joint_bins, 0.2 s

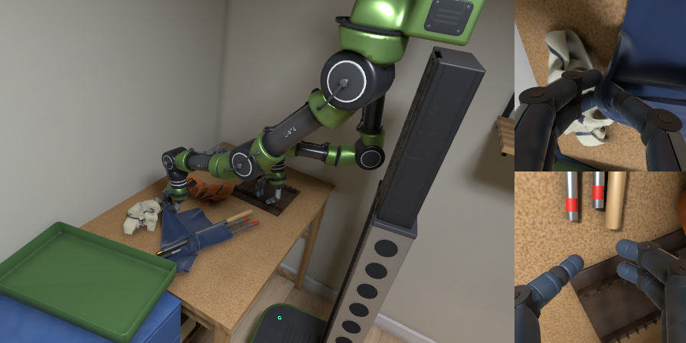R joints -14 -19 110 16 -108 36, 334 -144 123, 29 -4 -96, 90 -34 29, 30, tips 0 -24 145, 12 23 147, -12 23 146. L joints -15 32 40 -2 -82 -10, 653 55 88, 45 -21 -87, -78 37 -50, 0, tips 0 7 146, 12 -7 148, -12 -7 148. Torso joints 816. Base. Camera 36 956 939, 25 -81 -52, -92 -37 13

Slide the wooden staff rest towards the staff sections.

128 128 128 128 128 128 60 128 128 128 128 128 128 128 128 128 128 128 128 128 128 128 0 128 131 129 128 125 129 128 125 129 128 128 128 128
